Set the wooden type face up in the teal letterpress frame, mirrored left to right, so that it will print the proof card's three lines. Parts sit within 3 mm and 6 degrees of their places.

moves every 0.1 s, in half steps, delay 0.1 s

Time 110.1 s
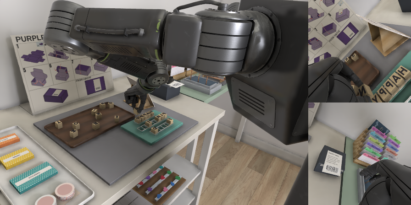C526 R564557489500600500463500593081t513490603i518589604m503590605r489590602l476588586e648503456 L493600438500600500569500427007t513476604i513448605m506464554r492467549l482466544e458523376

Re497496500 L591514501501480501500e590454624
L551512499e559470573
Lr500499499
hold
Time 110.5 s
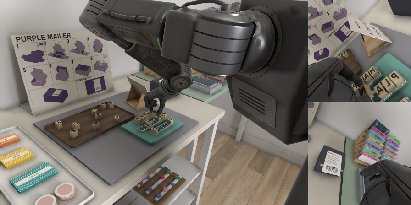C526 R565557489500600500463500593081t513490603i518589604m503590605r489590602l476588586e648503456 L511602439500600501577501436008t513476604i513448605m506463553r491466548l482465543e471517397

L501500499
hold
hold
L501514499497498500500e509498510
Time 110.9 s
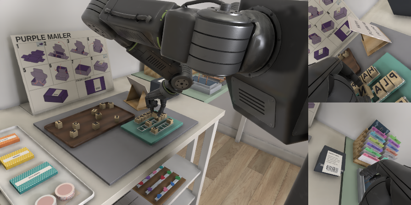C526 R564557489500600500463500593081t513490603i518589604m503590605r489590602l476588586e648502456 L511603439500600500577500436008t513476604i513448605m506463553r492465547l482465543e473516399

L501528499496496498500e522500521
L499532499e520504519
L499528499e516508515
L500522497
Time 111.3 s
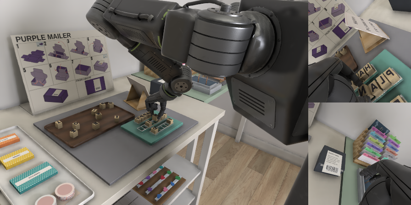C526 R564557489500600500463500593081t513490603i518589604m503590605r489590602l476588586e648502456 L511607439500600499578499438008t513476604i513448605m506463553r492465547l482465543e475516401

L500518497
hold
hold
hold
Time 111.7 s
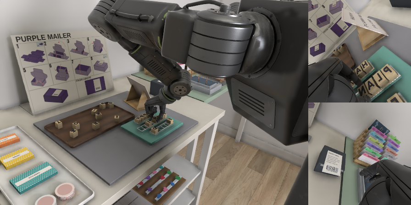C526 R564557489500600500463500593081t513490603i518589604m503590605r489590602l476588586e648502456 L511609439500600498578499438008t512476604i513448605m506463553r492465547l482465543e476517402

hold
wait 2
L500500497
hold
Lt503487496r500499500
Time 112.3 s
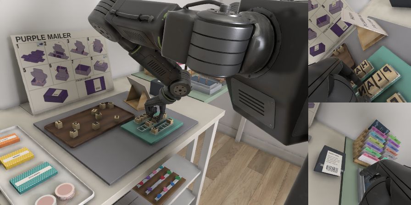C526 R564557489500600500463500593081t513490603i518589604m503590605r489590602l476588586e648502456 L511610439500600498578499438008t512476604i513448605m506463553r492465547l482465543e476518402

hold
hold
Lt501494499i501506499
Lt499500500i500501500r500501500
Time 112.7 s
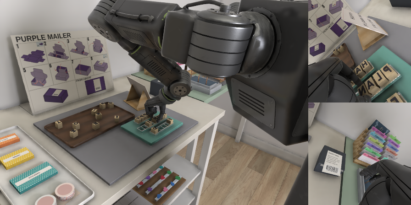C526 R564557489500600500463500593081t513490603i518589604m503590605r489590602l476588586e648502456 L511610439500600498578499438007t513475604i513448605m506463553r492464547l482465543e476518402

Lt500501500i500499500
L499498499t500502500i500499500
L500496497t500502500i500498500
L500492497t500503500i500498500
L501480499
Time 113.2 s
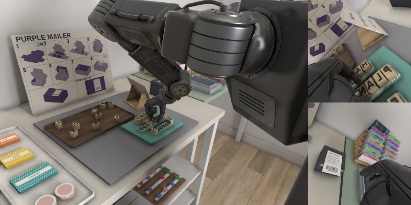C526 R564557489500600500463500593081t513490603i518589604m503590605r489590602l476588586e648502456 L511610439500600498578499438011t513478604i513446606m506463553r492465547l482465543e476518402

L496466498500498500500t500501500i500497500m500501504r500500502l500501502
L474462502496484493500m500501506r500501505l500501504
L445466502489464485500m499501506l500502504e465472462
L399474506488434478500m499500505l500500502e451478444
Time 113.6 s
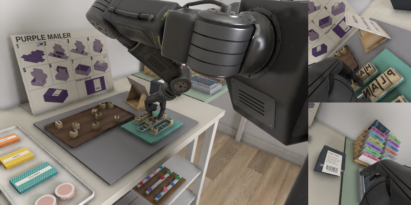C526 R564557489500600500463500593081t513490603i518589604m503590605r489590602l476588586e648502456 L510606439501600498579498439014t513480604i513443606m506464556r492466549l482466545e474515400

L362482507491410476500m500500502r500500502l500500501e446490433
L338488508497392481500m500500502l500500501e452500439
L329494506499384490500m500500502r500500502e465510453
L327500504498382507500l500500501e491506487
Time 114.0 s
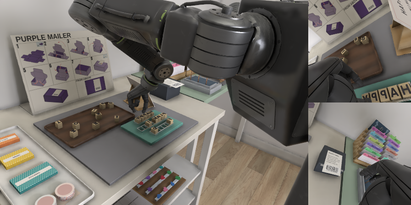C526 R564558489500600500463500593081t513490603i518589604m503590605r489590602l476588586e648503456 L492602440515599496596485478014t513480604i513442606m505464561r492466553l482467547e466513390

L334510503496386520500r500500502l501500501e515510522
L364516506492404527500l501500502e535516550
L398518507490426528500e543522558
L439514505492456521500e535522547
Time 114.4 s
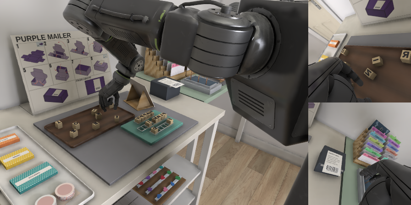C526 R564557489500600500463500593081t513490603i518589604m503590605r489590602l476588586e648502456 L465604441510599502592490539014t513480604i513442606m505464562r492466555l482467549e466514390

L472508502497478514500e523512528
hold
hold
hold
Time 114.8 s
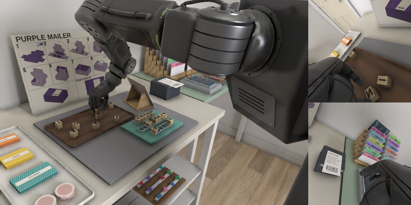C526 R564557489500600500463500593081t513490603i518589604m503590605r489590602l476588586e648502456 L457606442501600500583499556014t513480604i513442606m505464562r492466555l482467550e470516395

hold
L500512500499500501500
L499526501
L499532501
